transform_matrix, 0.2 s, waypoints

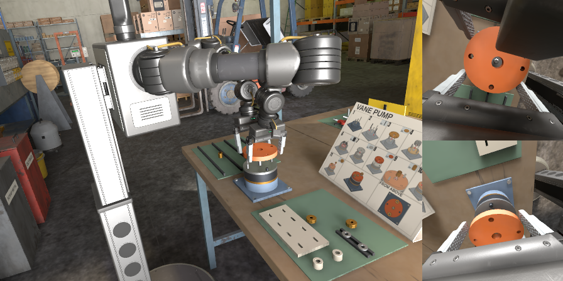R 392 -256 146, 3 20 -98, -99 13 0, 110. L 402 -177 147, -2 -19 -98, -100 10 0, 110. Base. Camera -148 -1005 575, 39 85 -37, 89 -45 -11
right matrix: -0.123 -0.992 0.029 0.392 -0.971 0.126 0.202 -0.256 -0.204 -0.003 -0.979 0.146; gripper: 0.110
left matrix: -0.094 -0.995 -0.022 0.402 -0.977 0.097 -0.188 -0.177 0.189 0.003 -0.982 0.147; gripper: 0.110
base: 0.000 0.000 0.000

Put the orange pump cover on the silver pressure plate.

right matrix: -0.106 -0.994 0.028 0.392 -0.964 0.109 0.244 -0.244 -0.246 -0.001 -0.969 0.146; gripper: 0.109
left matrix: -0.097 -0.995 -0.024 0.399 -0.965 0.100 -0.243 -0.191 0.245 0.000 -0.970 0.148
